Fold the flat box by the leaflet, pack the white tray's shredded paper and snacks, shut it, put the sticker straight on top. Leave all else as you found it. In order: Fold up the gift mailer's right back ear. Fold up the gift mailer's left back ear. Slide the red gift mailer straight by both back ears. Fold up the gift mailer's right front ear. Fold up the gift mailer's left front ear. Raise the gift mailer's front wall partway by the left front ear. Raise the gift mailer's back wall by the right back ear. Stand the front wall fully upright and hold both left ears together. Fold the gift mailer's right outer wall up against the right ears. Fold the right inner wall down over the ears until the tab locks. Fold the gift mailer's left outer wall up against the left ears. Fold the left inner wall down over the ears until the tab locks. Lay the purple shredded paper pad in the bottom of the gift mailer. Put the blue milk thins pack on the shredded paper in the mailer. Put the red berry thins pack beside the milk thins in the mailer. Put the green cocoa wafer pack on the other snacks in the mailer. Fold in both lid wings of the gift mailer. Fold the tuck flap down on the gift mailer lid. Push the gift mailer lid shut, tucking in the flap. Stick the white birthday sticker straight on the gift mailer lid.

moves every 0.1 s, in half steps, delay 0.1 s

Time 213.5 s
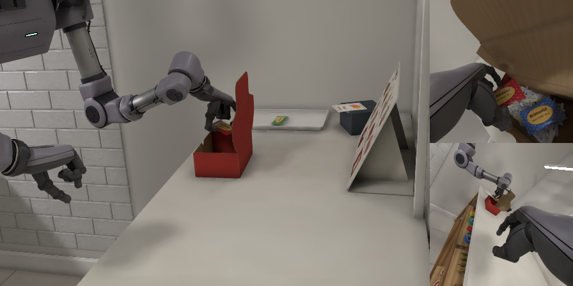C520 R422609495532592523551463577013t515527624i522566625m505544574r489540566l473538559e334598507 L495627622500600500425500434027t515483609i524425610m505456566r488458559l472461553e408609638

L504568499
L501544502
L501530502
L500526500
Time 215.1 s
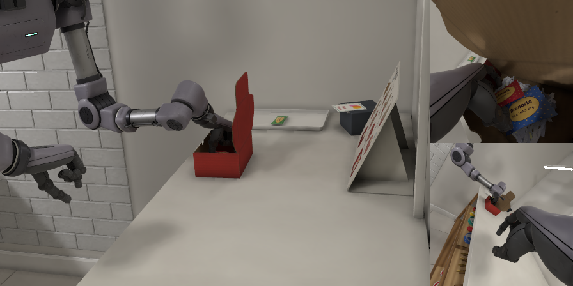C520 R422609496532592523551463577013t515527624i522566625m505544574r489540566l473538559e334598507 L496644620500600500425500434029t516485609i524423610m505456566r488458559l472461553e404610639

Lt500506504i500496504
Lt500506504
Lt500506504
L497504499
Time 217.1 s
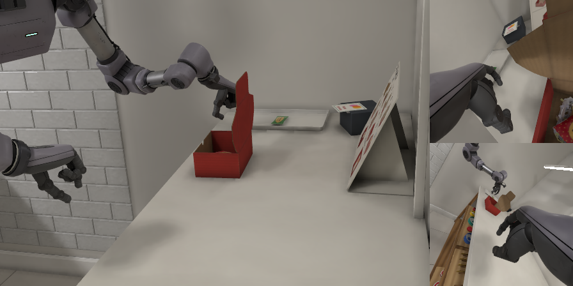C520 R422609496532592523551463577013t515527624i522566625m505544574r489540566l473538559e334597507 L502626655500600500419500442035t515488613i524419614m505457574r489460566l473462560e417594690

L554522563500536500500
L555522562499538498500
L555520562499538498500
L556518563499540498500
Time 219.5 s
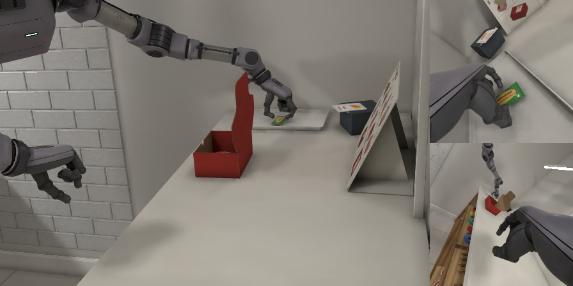C520 R422609495532592523551463577013t515527624i522566625m505544574r489540566l473538559e334597507 L543645701500600500406500535022t516479610i523428610m505457573r489460565l473463559e446570694

L500516500
L500514500
hold
hold
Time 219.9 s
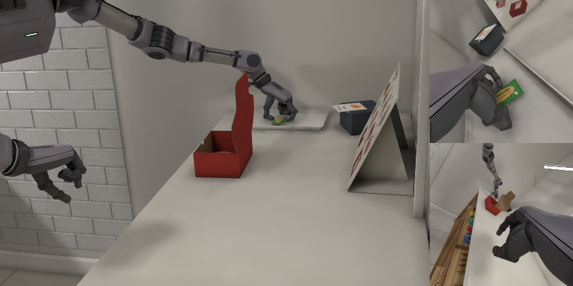C520 R422609495532592523551463577013t515527624i522566625m505544574r489540566l473538559e334598507 L543649701500600500406500535027t515483608i524424609m505457574r489460566l473463559e448572691

hold
hold
Lt500495500i500503500
L500502500t500494500i499505500
Lt500494500
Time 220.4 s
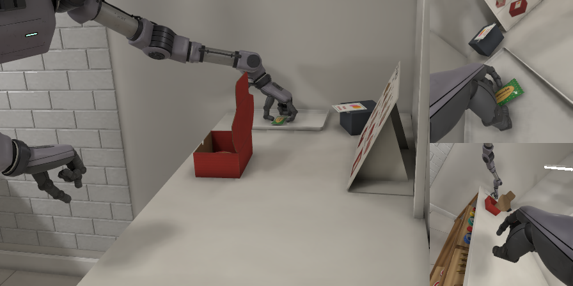C520 R422609496532592523551463577013t515527624i522566625m505544574r489540566l473538559e334597507 L543649702500600500406500535025t515481608i523426609m505457574r489460566l473463559e448572691

Lt500499500i500502500
Ll500500499
Lt501499499i500502499m500500497r500500497l500500498
Lt501497499i500503499l500500497
Lm500500497r500500497
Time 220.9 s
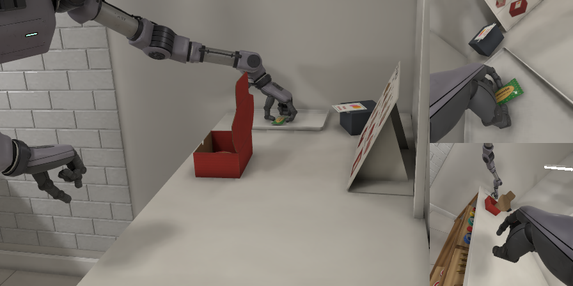C520 R422609496532592523551463577013t515527624i522566625m505544574r489540566l473538559e334597507 L543649702500600500406500535022t515479608i523428609m505456572r489460564l473462558e448572691

L500502500i500503500m500500497r500500497l500500498
Lt500497500m500500497l500500498
L500498500m500500497r500499498l500499498
L500490500m500500497r500499498
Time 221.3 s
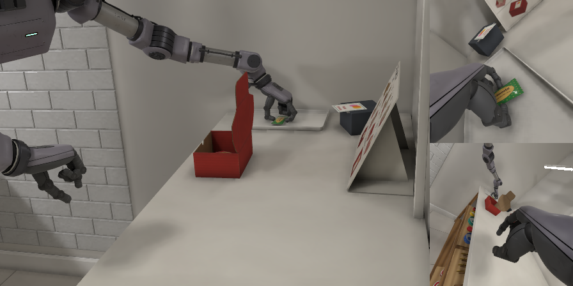C520 R422609496532592523551463577013t515527624i522566625m505544574r489540566l473538559e334597507 L543649701500600500406500535021t515479608i523429609m505456569r489460561l473462556e448572691

L500484500
L500480500t501497499i500503499r500499499l500499499
L500474500
L500466500i500503499
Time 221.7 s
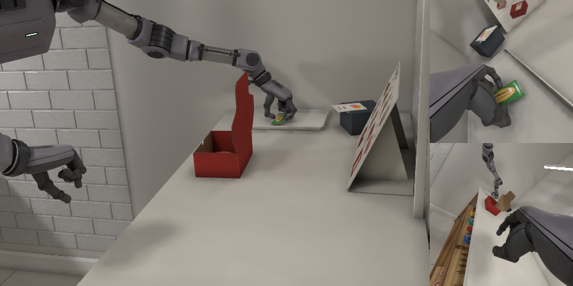C520 R422609496532592523551463577013t515527624i522566625m505544574r489540566l473538559e334597507 L543646702500600500406500535020t515478608i523429609m505456566r488459559l473461554e446570695

L500460500
L501456502
L500466500
L500484500
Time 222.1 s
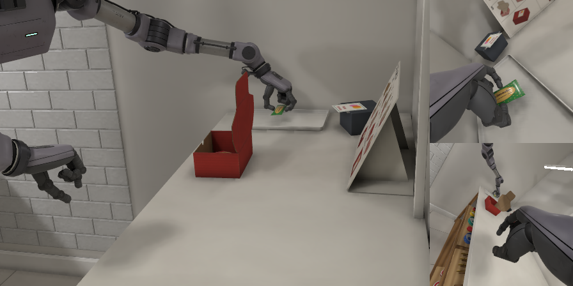C520 R422609496532592523551463577013t515527624i522566625m505544574r489540566l473538559e334597507 L543638702500600500406500535020t515478608i523429609m505456566r488458559l473461554e444566700

hold
hold
hold
L481498482500486500500
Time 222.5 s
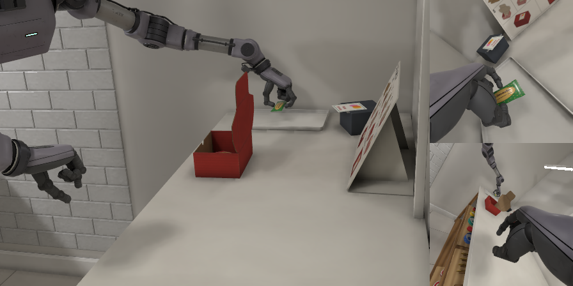C520 R422609495532592523551463577013t515527624i522566625m505544574r489540566l473538559e334597507 L543636701500600500406500535020t515478608i523429609m505456566r488458559l473461554e444565702

L460496457500472500500
L444498441500466500500
L446498437499464498500
L449494438497464499500
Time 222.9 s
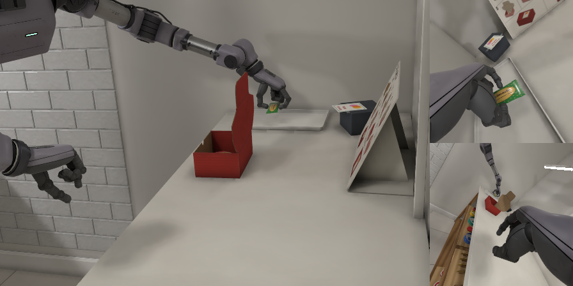C520 R422609496532592523551463577013t515527624i522566625m505544574r489540566l473538559e334597507 L534636693500600501401500516020t516478608i523429609m505456566r488458559l473461554e434559712

L447494439498462501500
L446492440498462501500
L446490437497460499500
L447486439499460498500
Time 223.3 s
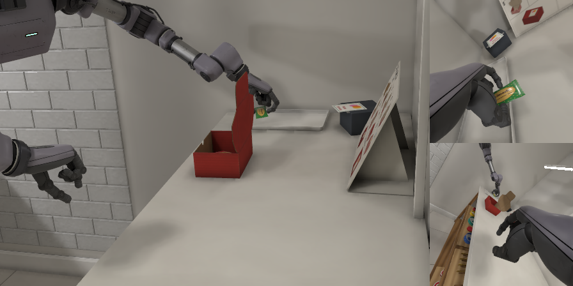C520 R422609496532592523551463577013t515527624i522566625m505544574r489540566l473538559e334597507 L523634680500600501401500489020t516478608i523429609m505456566r488458559l473461554e430559715

L447482439500462500500
L446480440500462500500
L446478440498462501500
L446478437499462503500
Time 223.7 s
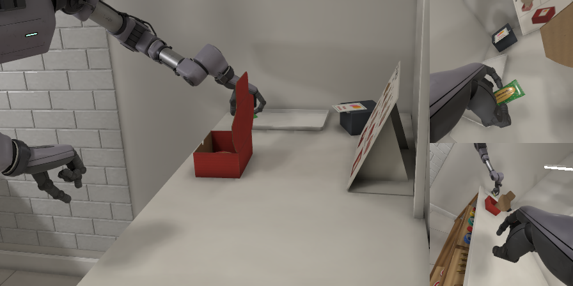C520 R422609496532592523551463577013t515527624i522566625m505544574r489540566l473538559e334597507 L513631668501600500407501464020t516478608i523429609m505456566r488458559l473461554e425570711

L450478432501466502500
L454482423501470502500
L460486418499476503500t500497500
L466488410499482503500
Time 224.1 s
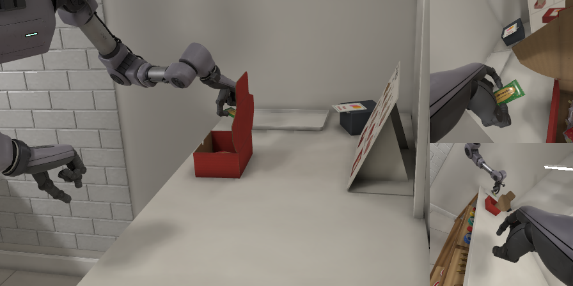C520 R422609496532592523551463577013t515527624i522566625m505544574r489540566l473538559e334598507 L502626655501600500419501442020t516478608i523429609m505456566r488458559l473461554e417594690

L475492404501488502500
L480496398501494502500
L483498391
L489504397
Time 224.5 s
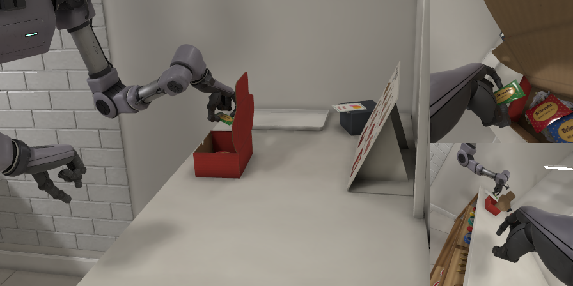C520 R422609496532592523551463577013t515527624i522566625m505544574r489540566l473538559e334598507 L496624635500600500425500434020t515478609i523429609m505456566r488458559l473461554e411608655

L492514405500500500500
L497542435
L505576468
L506578491
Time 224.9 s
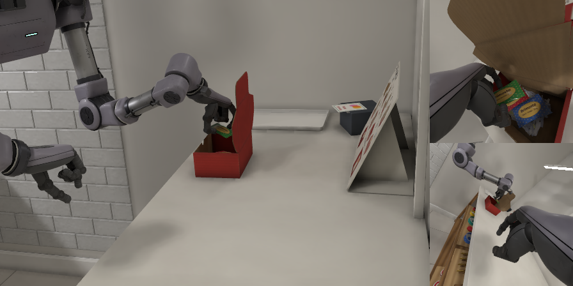C520 R422609495532592523551463577013t515527624i522566625m505544574r489540566l473538559e334598507 L494630614500600500425500434020t515478609i523429609m505456566r488458559l473461554e405609631

L503552501
L501532502
L500528500
L500520500
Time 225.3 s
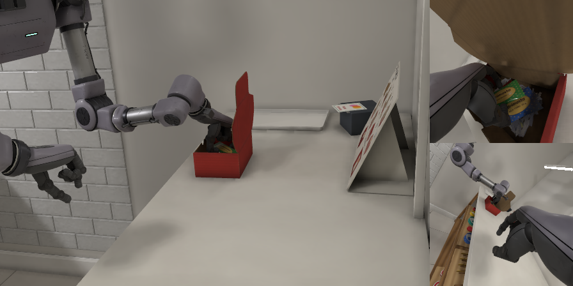C520 R422609495532592523551463577013t515527624i522566625m505544574r489540566l473538559e334597507 L495640614500600500425500434020t515478609i523429609m505456566r488458559l473461554e404609632

hold
L501502502
L501500502
Lt500497499
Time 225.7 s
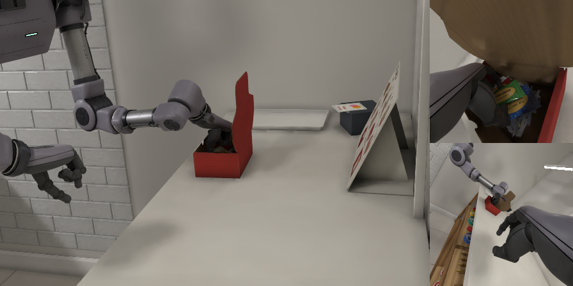C520 R422609495532592523551463577013t515527624i522566625m505544574r489540566l473538559e334597507 L495642614500600500425500434020t515478609i523429609m505456566r488458559l473461554e403609632

Lt500499500i500501500
Lt500501500i500499500
hold
Lt500501500i500499500
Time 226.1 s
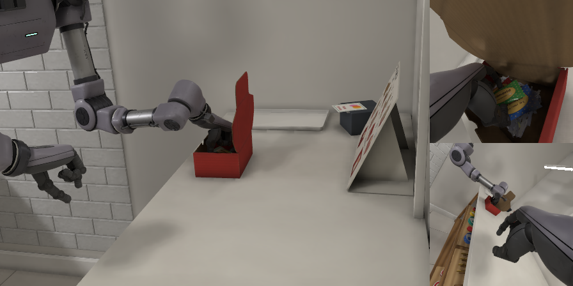C520 R422609496532592523551463577013t515527624i522566625m505544574r489540566l473538559e334597507 L495642614500600500425500434021t515479609i523429609m505456566r488458559l473461554e403609632

Lt500501500i500499500
Lt500504500i500496500m500500503r500501503l500501502
Lt501505499i501495500m500500506r500501505l500501504
Lm500500506r500501505l500501504
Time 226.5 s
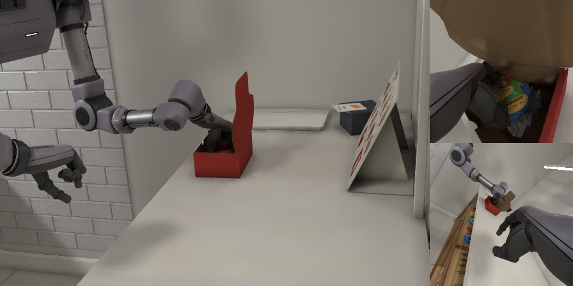C520 R422609496532592523551463577013t515527624i522566625m505544574r489540566l473538559e334597507 L495642614500600500425500434023t515481609i523427609m505456567r488459560l473461554e403609632

Lm500500505r500501504l500501504
Lt500501500
L500498500
L500496500
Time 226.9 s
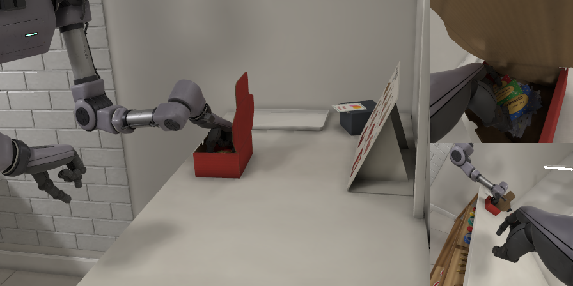C520 R422609496532592523551463577013t515527624i522566625m505544574r489540566l473538559e334597507 L495642614500600500425500434029t516484608i524423609m505457574r489460565l473463559e403609632

L500492500
L500484500
L497456499
L496422501
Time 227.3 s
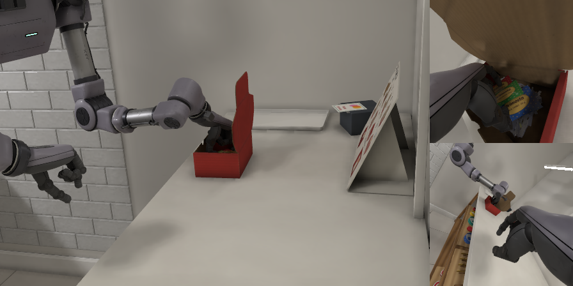C520 R422609496532592523551463577013t515527624i522566625m505544574r489540566l473538559e334597507 L495640614500600500425500434029t516485608i524423609m505457574r489460566l473463559e404609632

L494414499500506500500
L494428494502514499500
L492454491503522498500
L489478488503530498500
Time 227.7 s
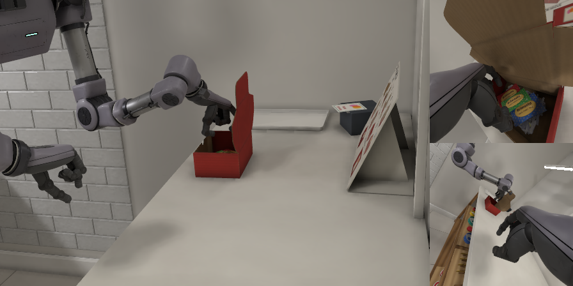C520 R422609496532592523551463577013t515527624i522566625m505544574r489540566l473538559e334597507 L493623614501600500421501439029t516485608i524423609m505457574r489460566l473463559e405608628

L489492488503536498500
L491494487502538496500
L490494485502538496500
L490494485502538496500
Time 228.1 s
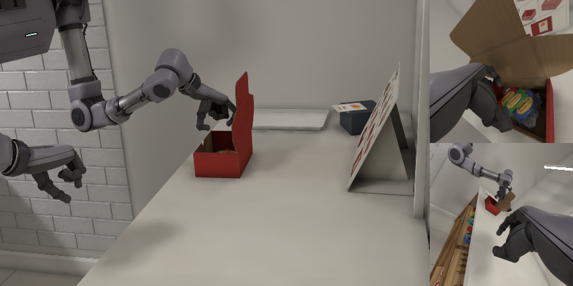C520 R422609496532592523551463577013t515527624i522566625m505544574r489540566l473538559e334597507 L492621611503600502409504458029t516485608i524423609m505457574r489460566l473463559e400609629

L490496485502536496500
L491496487502536496500
L489496488502536496500
L489494488502538496500
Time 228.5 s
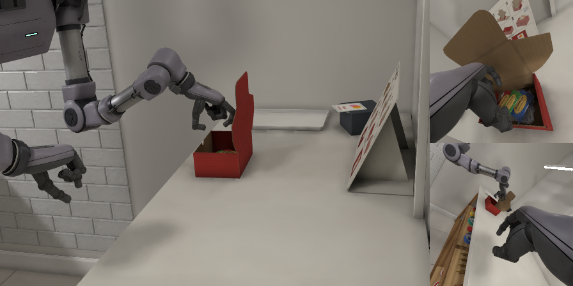C520 R422609495532592523551463577013t515527624i522566625m505544574r489540566l473538559e334597507 L489620608507600503401507488029t516485608i524423609m505457574r489460566l473463559e394610631

L490494485502538496500
L491494487502536496500
L491494487502536496500
L489496488502536496500
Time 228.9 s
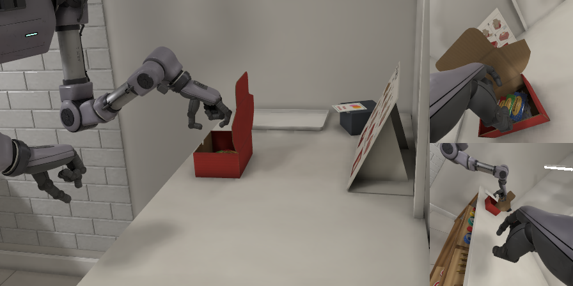C520 R422609495532592523551463577013t515527624i522566625m505544574r489540566l473538559e334597507 L487619605511599503402510516029t516485608i524423609m505457574r489460566l473463559e392610635

L491496487502538496500
L491494487502538496500
L491494487502538496500
L489494488502536496500
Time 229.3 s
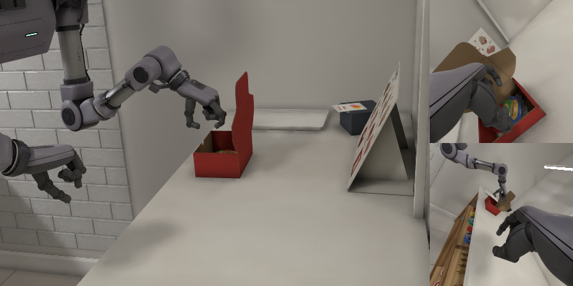C520 R422609496532592523551463577013t515527624i522566625m505544574r489540566l473538559e334597507 L486618602514599501409512539029t516485608i524423609m505457574r489460566l473463559e392611639

L489496488502536496500
L490494485502538496500
L491494487503538498500
L491494487502536499500
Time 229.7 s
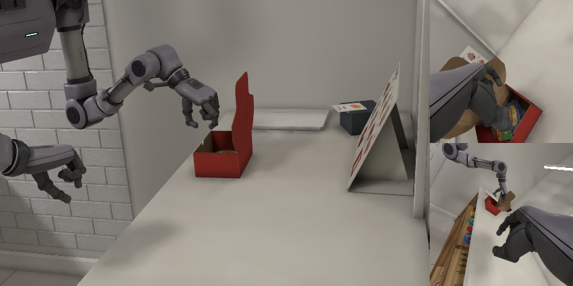C520 R422609496532592523551463577013t515527624i522566625m505544574r489540566l473538559e334597507 L484616599518598499424514563029t516485608i524423609m505457574r489460566l473463559e394611645

L491496487501536497500
L491496487502536496500
L493496490501526497500
L498496497500512500500
